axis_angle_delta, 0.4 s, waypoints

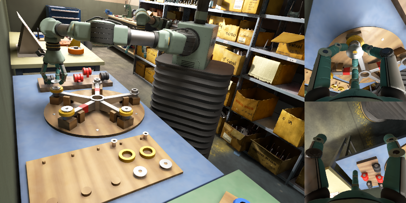R 429 -145 199, 0 0 -100, 0 100 0, 142, tips 0 -82 147, 71 41 147, -71 41 147. L 574 457 129, -1 0 -100, 53 -85 0, 40, tips 0 27 146, 25 -14 146, -24 -15 146. Base. Camera -177 1191 523, 29 -86 -42, -92 -37 12

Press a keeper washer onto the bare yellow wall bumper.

right position: -0.1 0.0 0.0; rotation: -0.03 -1.00 0.05 0.1
left position: 0.1 0.0 -0.9; rotation: -0.04 -1.00 0.05 0.3; gripper: 2.6; thumb: 0.0 -1.1 -0.4; index: -1.5 0.8 -0.6; middle: 1.4 0.7 -0.5
base: 0.0 0.0 0.0
